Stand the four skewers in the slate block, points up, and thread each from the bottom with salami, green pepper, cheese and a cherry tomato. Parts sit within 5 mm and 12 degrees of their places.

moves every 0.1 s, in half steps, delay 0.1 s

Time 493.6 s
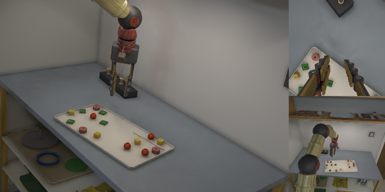C523 R494645593497600508598504482036e417519543

R441510405490558503500
R441508405493558501500
R441508405493558501500
R444508409493558501500
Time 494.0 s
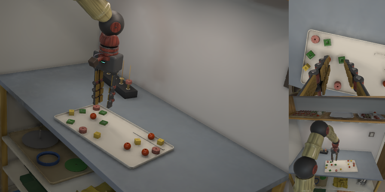C523 R482648573499600504581503442036e408511534

R450508420495550502500
R459506434496542500500
R471504454496528499500
R481502471498516499500
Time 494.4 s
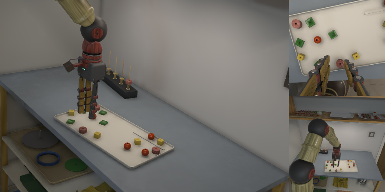C523 R472650558500600501556501417036e402507528

R493500486497508501500
hold
hold
hold
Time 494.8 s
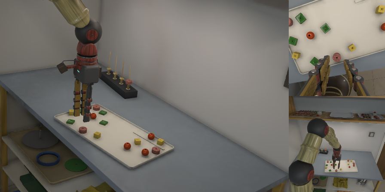C523 R470651555500600500552500414036e402507528

R501506498
R503518499
R502534501502500501500
R502540501
